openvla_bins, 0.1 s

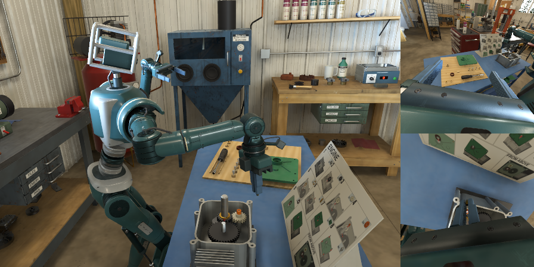R 176 172 924, 13 94 31, 40 23 -88, 7. L -127 -299 1553, 79 41 -46, -61 42 -67, 110. Base. Camera 682, -4 -93 -37

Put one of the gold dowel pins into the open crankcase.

123 137 111 132 127 133 1 128 128 128 128 128 128 255 128 128 128
